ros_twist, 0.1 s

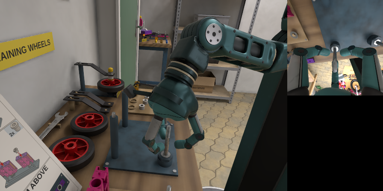R 396 -38 48, 0 0 -100, -97 -26 0, 30, tips 0 -24 136, 20 11 136, -20 11 137. Base. Camera 615 217 329, -46 -78 -43, -87 49 4

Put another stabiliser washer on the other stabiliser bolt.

twist: {linear: {x: -0.027, y: -0.030, z: 0.203}, angular: {x: 0.00, y: 0.00, z: 0.00}}
gripper: {position: 0.029}
thumb: {thumb_x: 0.000, thumb_y: 0.000, thumb_z: 0.000}
index: {index_x: 0.000, index_y: 0.000, index_z: 0.000}
middle: {middle_x: 0.000, middle_y: 0.000, middle_z: 0.000}
cmd_vel: {linear: {x: 0.000, y: 0.000}, angular: {z: 0.00}}
